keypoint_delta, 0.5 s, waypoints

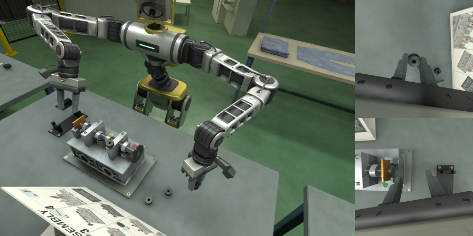R -379 497 556, -11 91 -41, -97 0 25, 49. L 108 569 302, -5 99 -16, -81 -13 -57, 25. Base. Camera 681, 6 68 73, 100 -9 0

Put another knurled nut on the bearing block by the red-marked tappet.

R500500500 L356399595503492478480497473 B500500500
